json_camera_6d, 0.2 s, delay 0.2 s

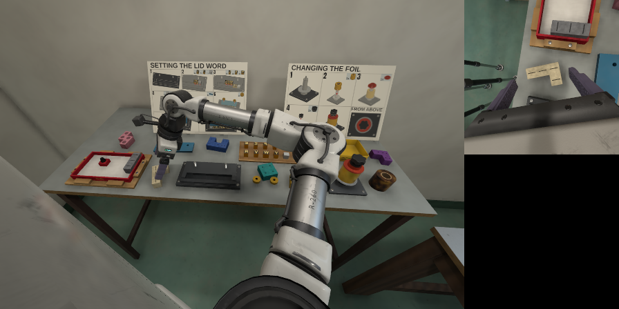R -242 29 595, -45 73 51, -30 -66 69, 104. Base. Camera 510, 0 -72 -70
{"arm": {"position": [-0.242, 0.029, 0.595], "rotation": [-0.842, -0.155, -0.517, -0.299, -0.663, 0.687], "gripper": 0.104}, "base": [0.000, 0.000, 0.000]}

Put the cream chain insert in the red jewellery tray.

{"arm": {"position": [-0.254, 0.042, 0.605], "rotation": [-0.843, -0.156, -0.515, -0.298, -0.662, 0.687], "gripper": 0.098}, "base": [0.000, 0.000, 0.000]}
